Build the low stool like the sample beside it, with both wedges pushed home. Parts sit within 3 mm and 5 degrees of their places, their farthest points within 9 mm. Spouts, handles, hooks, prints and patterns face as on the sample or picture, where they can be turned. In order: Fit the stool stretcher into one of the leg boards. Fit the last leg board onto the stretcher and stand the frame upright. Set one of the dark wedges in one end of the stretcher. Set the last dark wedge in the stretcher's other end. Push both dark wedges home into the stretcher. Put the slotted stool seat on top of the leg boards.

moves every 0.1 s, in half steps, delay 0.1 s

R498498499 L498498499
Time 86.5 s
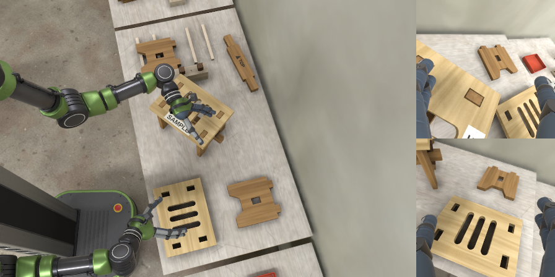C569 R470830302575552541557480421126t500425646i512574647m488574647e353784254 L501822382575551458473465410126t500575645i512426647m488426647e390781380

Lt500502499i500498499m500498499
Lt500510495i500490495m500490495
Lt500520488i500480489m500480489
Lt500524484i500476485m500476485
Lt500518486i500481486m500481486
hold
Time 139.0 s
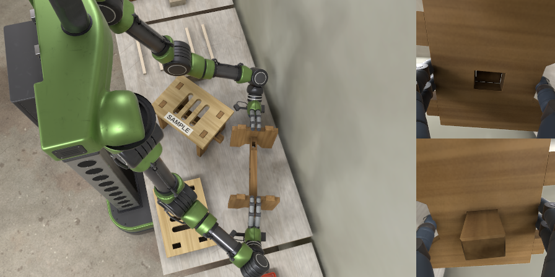C569 R544850315506500600499400500125t500427646i512569647m488569647e477809313 L549853385493495400500600495125t500574645i512432647m488432647e474801440

hold
L495494488
hold
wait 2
L495496488
L494494484
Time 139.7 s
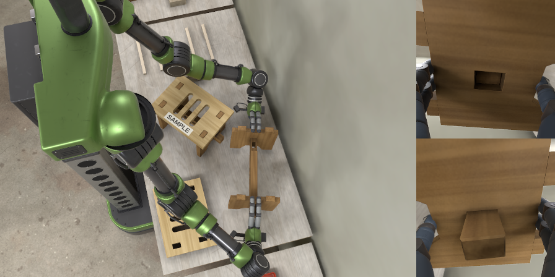C569 R545850315506500600499400500125t500427646i512569647m488569647e477809313 L549853384493495400500600495125t500574645i512432647m488432647e474801440

L495494476
L494492468500500500500
L493490461502500499500
L493488458
L493488456502500499500
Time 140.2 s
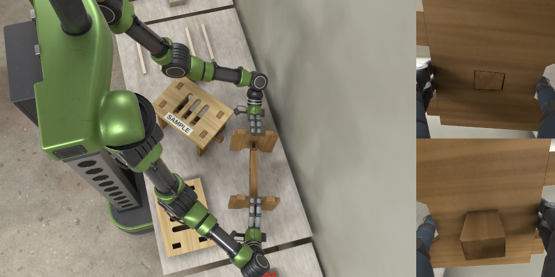C569 R545850315506500600499400500125t500427646i512569647m488569647e477809313 L549852379493496400500600496125t500574645i512432647m488432647e473802438

L492490454
L492490454
L490490455500500500500
L493490458
L494490463
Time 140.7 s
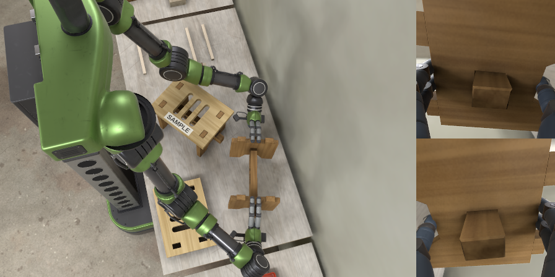C569 R545850315506500600499400500125t500427646i512569647m488569647e477809313 L548851372493498400500600498125t500575645i512432647m488432647e471803435

L495492467500500500500
L495492473
L494494478
Rt500538506i500471504 L494494481t500461507i500527504m500528504
L494494481
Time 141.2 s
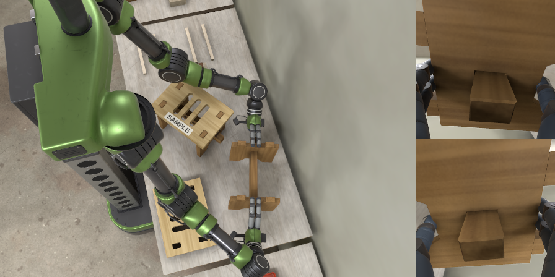C569 R545850314506500600499400500125t500427645i512569647m488568647e477809313 L548851369494498400500600498125t500574645i512432647m488432647e471803434

L494494484500500500500
R496500517 L495496485
R497504518503498500500 L495500488
R497510518 L495506494
R499518520 L496512498500500500500
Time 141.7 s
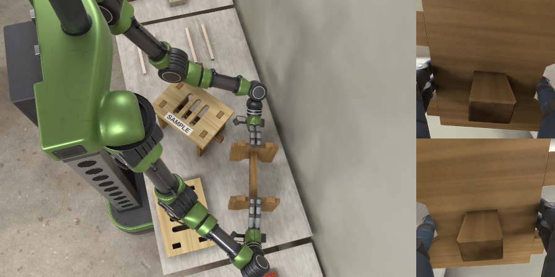C569 R545851315506500600499400500125t500427645i512568647m488568647e477809312 L548852369494498400500600498125t500574645i512432647m488432647e471803434

R499524517 L497518503
R499526517503498500500 L497522505500498500500
R499524514 L497522505
R498522513 L497518505
R497516508 L497514503
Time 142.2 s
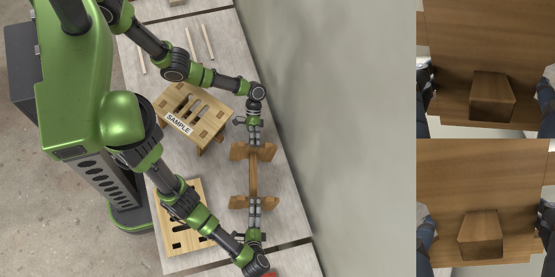C569 R545856316505499600499400499125t500427645i512568647m488568647e479808311 L548857371495499400500600499125t500574645i512432647m488432647e473802435

R497510508 L496510501
R497506505 L497504500
L496502498
hold
hold
